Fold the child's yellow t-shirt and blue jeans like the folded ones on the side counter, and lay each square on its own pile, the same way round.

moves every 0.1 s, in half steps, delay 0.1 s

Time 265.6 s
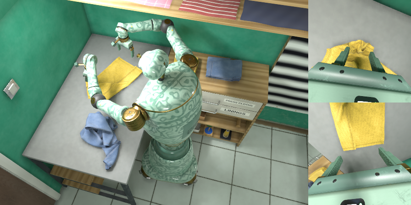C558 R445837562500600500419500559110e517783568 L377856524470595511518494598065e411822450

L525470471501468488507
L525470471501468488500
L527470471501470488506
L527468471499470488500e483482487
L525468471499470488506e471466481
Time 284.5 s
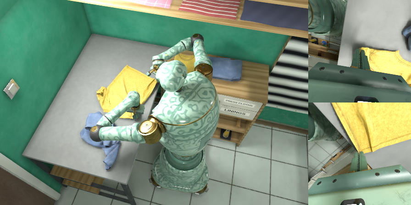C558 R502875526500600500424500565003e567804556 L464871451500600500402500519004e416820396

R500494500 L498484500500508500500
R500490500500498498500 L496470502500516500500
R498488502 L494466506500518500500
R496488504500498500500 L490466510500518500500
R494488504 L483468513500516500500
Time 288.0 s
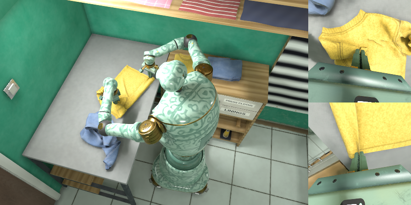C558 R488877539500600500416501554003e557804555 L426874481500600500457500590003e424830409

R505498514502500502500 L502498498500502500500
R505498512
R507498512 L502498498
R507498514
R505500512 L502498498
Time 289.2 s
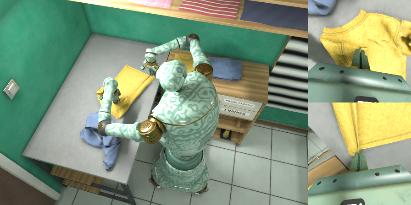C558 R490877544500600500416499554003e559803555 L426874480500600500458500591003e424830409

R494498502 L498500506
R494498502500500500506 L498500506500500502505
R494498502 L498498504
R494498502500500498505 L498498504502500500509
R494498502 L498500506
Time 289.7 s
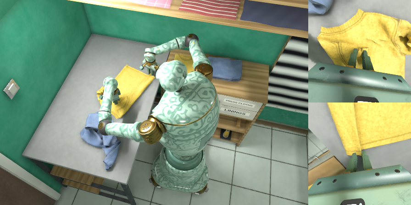C558 R488876545500600500416500554022e557803555 L425874482499600500458500591022e424830410

R494498502 L498500506500500500500
R492490504 L498492510500498500500e503500512
R490482506500500500504 L495482512500494500504e501494514
R488478505 L493480512500494500500
R486478505 L493480512500494500500
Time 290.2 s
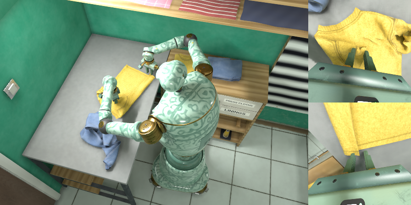C558 R486874546501600500416501554026e555802555 L424872484500600500455500590026e425829413

R488480505 L495480512500494500500
R486476505500500502517 L496476510500492502516
R478460497 L490462502500488502500
R471444487500500500514 L486446493500482500515
R467438482 L487438487500480500500
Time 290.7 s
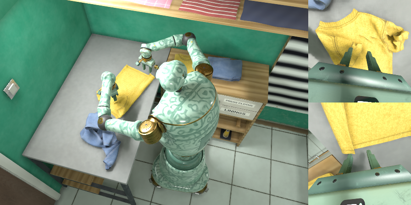C558 R481866547500600500416500554056e551797554 L422864487499600500448500585055e422822415

R465436480500500500514 L487436487500480500514
R467436482 L487438487500478500500
R469438483500500500515 L487438487500478498515
R467436482 L485438487500480498500
R465436482500500500514 L485438487498480500514
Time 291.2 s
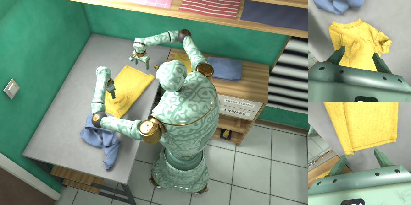C558 R471849542500600500416500554086e542788551 L418847483500600501432499573086e417809413

R465436482 L484436489498478500500
R471442483 L488442489500480500500e494458496
R482464489 L492464492500488500500
R494488498 L498488496
hold
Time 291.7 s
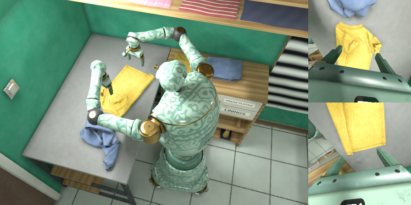C558 R464835538500600500416500555100e535782548 L415834481500600500421500561100e416799412

hold
R502498498
B502500500
B504500500
L500500502 B508501500
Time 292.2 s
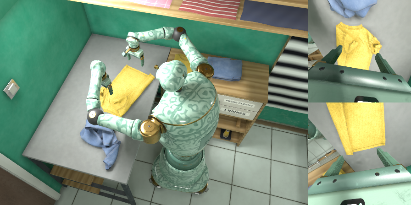C558 R464835539500600500416500555100e535782548 L414834481500600500421500562100e415799412

B511501500
B513502500
B515502500
B518502500
B519502500
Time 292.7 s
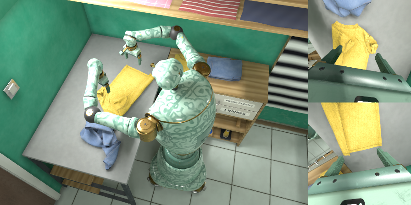C558 R458835542500600500416500555100e529782553 L409834485500600500421500562100e409799417

L500500500 B520502500
B520502500
B520502500
B519502500
B518502500
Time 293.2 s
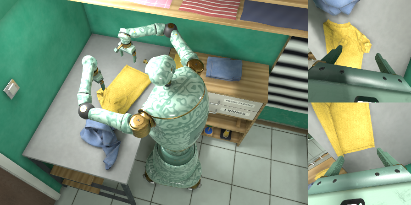C558 R449836549500600500416500555100e520782559 L400834491500600500421500562100e400799423

B516502500
B514501500
B512501500
B509501499
B506501499
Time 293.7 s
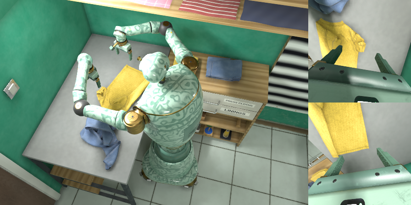C558 R442836553500600500416500555100e514782563 L393834496500600500421500562100e394799427

hold
hold
hold
R495528482500500500480 L512524495502506502480
R488560463500500500460 L522550491504512506460
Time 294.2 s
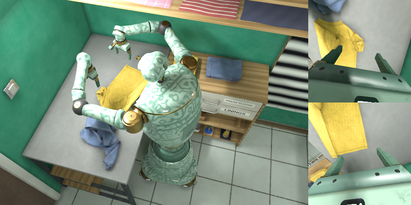C558 R441836554500600500416500555100e513783563 L393835496499600500422500562100e393801427

R484572453 L525560489504514506500
R486568453500500500480 L527556489504514506473
R486570455 L528556491504512506500
R486570457500500502480 L526556491504512506480
R486570457 L525558489504514506500e511556484
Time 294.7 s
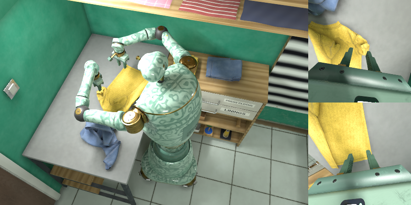C558 R437856542500600500416500555026e506794561 L400851494494600504430493571026e394814422

R486570455500500500480 L527558489504514506480e515556485
R486570455500500500500 L527558489504514506500e515552485
R486564457 L524556491504512506500e515548487
R491546474 L516548497502508504500e514540491
R498520492 L504534502502502504500
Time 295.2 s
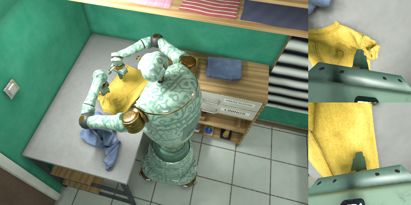C558 R434874530500600500416500554000e499805556 L406867492489599508440487579000e398828418

R502510500 L500528504
R502510500 L498530502502500502500
R500510500 L496530502
R500510500 L498528502502500502500
L500516502
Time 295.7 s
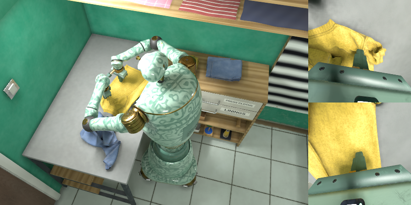C558 R433878530500600500416500555000e499807555 L405876492487599509441485579000e401833417

hold
L500498500
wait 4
R500502500
hold
R502502498
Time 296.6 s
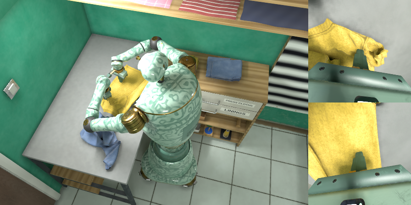C558 R433878530500600500416500555000e499807555 L405877493486599509441484579000e401834417

R502502498
hold
hold
hold
L494500510502500502500
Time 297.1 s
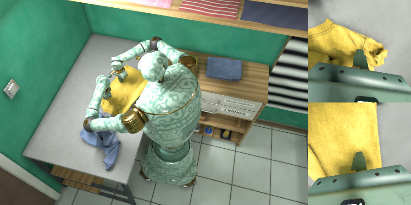C558 R433879530500600500416500555000e499808555 L405877493486599509441484579000e401834417

R500500500 L487500517504500504500
R500502500 L483500521506500502500
L483500521506500502500
L483500521506500502500
R502500500 L485498521506500502500
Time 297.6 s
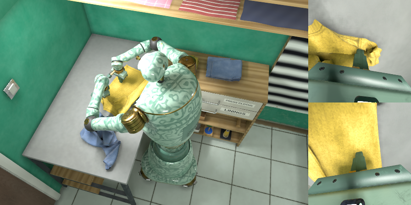C558 R433879530500600500416500555000e499808555 L401877498484598513441479578000e402835420

R502502500 L485498521506500504500
L485500521506500504500
R500500498 L485500521506500502500
R500500498 L485500521506500502500
R500502500 L483498523506498504500
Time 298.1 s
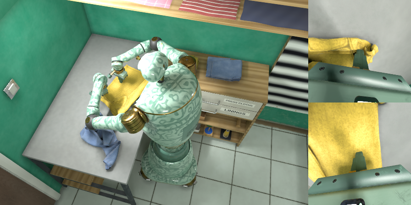C558 R433880530500600500416500555000e499808555 L397877504481597518442474577000e403835423

L483498521506498504500
L483498521506500502500
L483500523504500502500
R500502500 L485500523504500502500
L485500521504500504500
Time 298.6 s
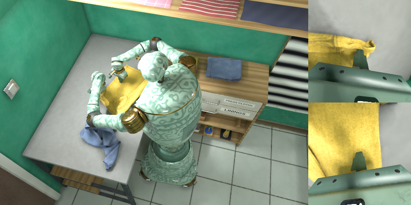C558 R433880530500600500416500555000e499808555 L392877510479595522442470576000e405835427

L483500521504500504500
L483500523504500502500
L483500523504500502500
L483498523504500504500
L483498523504500504500
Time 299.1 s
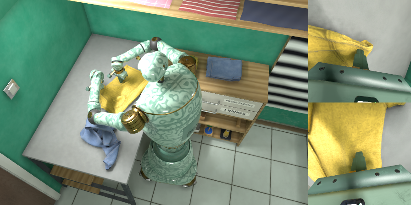C558 R433880530500600500416500555000e499808555 L387878517476594525443466575000e406833431

L483500523504498502500
L483500523504498502500
L481500523504500504500
L481500523504500504500
L483496521504500502510
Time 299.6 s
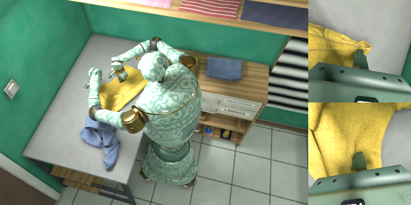C558 R433880530500600500416500555000e499808555 L382878523474593527443462573000e408831437

L487468521
L491442514500500500506
L504440492492506496500
L517456469482514489506
L522466457479516485500
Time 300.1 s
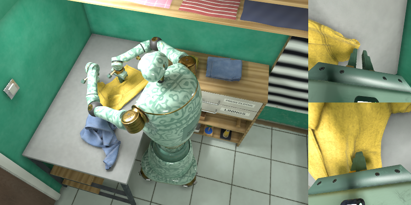C558 R433880530500600500416500555000e499808555 L382866523479595524446468578022e406825439

L524466455479516485506
L524466455477516485500
L524466455477516483506
L524464455477518483500
L522466457479516485500
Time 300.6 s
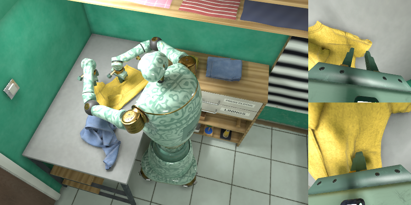C558 R433880530500600500416500555000e499808555 L388857511495600506456492589034e403819438

L513480473486510491500
L504494490
L502500498498500498500
hold
R502500500500500500510 L500498500500500500503
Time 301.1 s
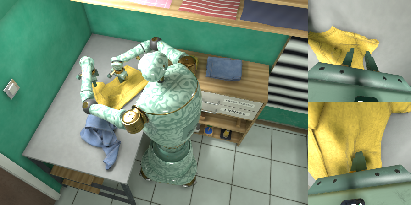C558 R433880530500600500416500555000e499808555 L390854508500600500460499591034e401816438

R502482500500500500507 L500494498
R500462498 L502490498500500500503
R500452498500500500506 L502488498
R504450500500500500524 L502486496500498500512
R522446505500504500500 L505480486498494500500
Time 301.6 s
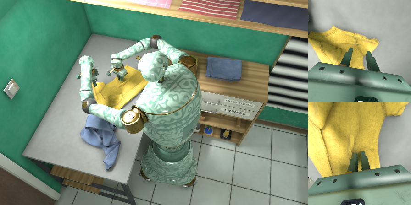C558 R434871530500600500416500555028e500803556 L390852507499600501459499591052e401814438

R540442508500508500518 L507470476498492500512
R548440508500510500500 L509466470500490500500
R550440510500510500518 L509468468500488498512
R550440510500510500500 L509468468500488498500
R550440510500510498518 L509468468498490498512
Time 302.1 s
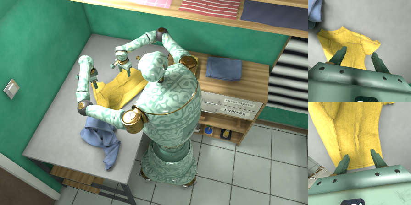C558 R446855533499600500421499562064e511793563 L392844500500600500450499587076e396808430

R548440508500510498500 L509468468498490500500e487478475
R548440508500510500518 L509468470500488500512
R550440510500510500500 L509468470500488498500
R548444510498508498500 L507470470498490498500
R530464505498506498500 L505480482
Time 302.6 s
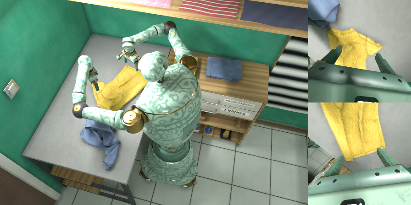C558 R458839536499600500427500569100e524785567 L395835492500600500442500581100e392802423

L502492494
hold
hold
R489524522500494500486 L491526522502506500487
R478550545502490500472 L480552543506512502474
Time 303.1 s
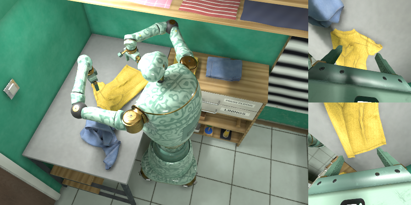C558 R459839537500600500427500568092e524785568 L394836493500600500443500582092e393803424

R471564557500490500500 L473566555506516502500
R471562557500490500486 L472566553506518504488
R475558555502490500500 L474566551506518504500
R475558555502490500486 L476564551508516504487
R471560555500490502500 L476564551508516504500
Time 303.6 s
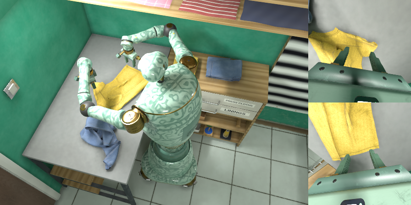C558 R451856553501600500421501561044e521792567 L387854507499600505456495590049e401817436

R471562555500490502486 L474566551506516504487
R473560555502490502500 L474566553506516504500
R476556551502492500500 L476560549508516504500
R485534531502494500500 L485536529506510504500
hold
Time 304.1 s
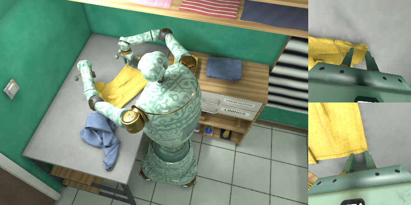C558 R445871566501600500416501554030e515800565 L380870519498600509468491594036e409821447

L500498502
hold
hold
hold
hold
